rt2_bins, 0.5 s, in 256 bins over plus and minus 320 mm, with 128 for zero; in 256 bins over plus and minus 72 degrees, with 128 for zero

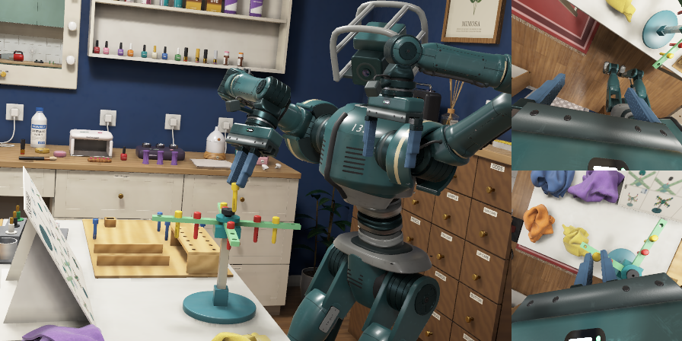R 514 137 327, 45 17 -88, 30 -95 -4, 15. L 297 349 418, 0 0 -100, 0 -100 0, 110. Base. Camera 1265 1336 603, -54 -82 -17, -84 54 10

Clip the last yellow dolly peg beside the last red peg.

0 129 133 116 126 126 133 255 128 128 128 128 128 128 0 128 128 128
